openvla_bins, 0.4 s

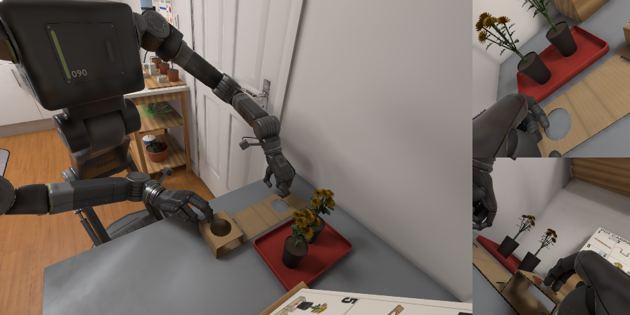R -93 176 627, 66 74 15, 64 -44 -63, 35, tips 15 22 124, 24 72 125, 7 72 125, -10 41 66, -21 39 60. L 131 118 754, -7 81 58, -56 -51 65, 20, tips 17 -23 106, 17 -71 107, 6 -44 75, -10 -40 66, -22 -39 60. Base. Camera 1339, 6 -81 -58

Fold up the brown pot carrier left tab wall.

128 128 127 128 128 128 94 128 128 128 128 128 128 128 128 128 128 128 128 128 128 128 127 128 127 128 128 128 52 128 128 128 128 128 128 128 128 128 128 128 128 128 128 128 128 128 128
